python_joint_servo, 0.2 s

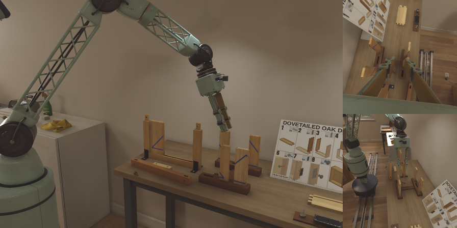R joints 42 31 93 -27 43 67, 619 -659 285, -1 -40 -92, -100 1 0, 36. Torso joints 26. Base. Camera -594 -1089 673, 83 49 -26, 51 -86 0
arm.servo_j([0.725, 0.548, 1.627, -0.467, 0.745, 1.163])
arm.gripper.move(0.036)
torso.move(0.026)
base.move(0.000, 0.000, 0.000)

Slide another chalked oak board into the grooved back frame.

arm.servo_j([0.785, 0.582, 1.610, -0.486, 0.698, 1.127])
